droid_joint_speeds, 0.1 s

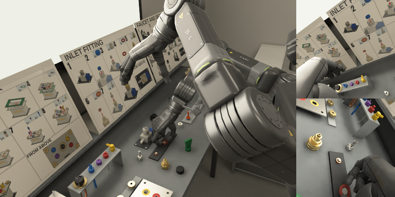R joints 112 38 -107 114 -106 50 -135, 482 -55 11, 0 0 -100, 77 63 0, 10, tips 17 29 107, 18 63 108, 7 44 68, -10 40 61, -21 40 55. L joints 138 21 -85 76 93 -98 56, 500 66 350, 0 0 -100, -100 0 0, 96, tips 15 12 123, 21 -106 124, 4 -106 125, -13 -107 122, -28 -104 102. Torso joints 225. Base. Camera 340 647 638, 23 -83 -51, -97 -23 -6

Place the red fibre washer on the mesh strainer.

[0.11, 0.01, 0.08, -0.04, 0.20, 0.08, -0.11, 1.00, 0.000, 0.000, 0.000, 0.000, 0.000, 0.000, 0.000, 0.000, 0.000, 0.000, 0.000, 0.000, 0.000, 0.000, 0.000, 0.00, 0.00, 0.00, 0.00, 0.00, 0.00, 0.00, 0.00, 0.000, 0.000, 0.000, 0.000, 0.000, 0.000, 0.000, 0.000, 0.000, 0.000, 0.000, 0.000, 0.000, 0.000, 0.000, 0.000, 0.000, 0.000, 0.00]
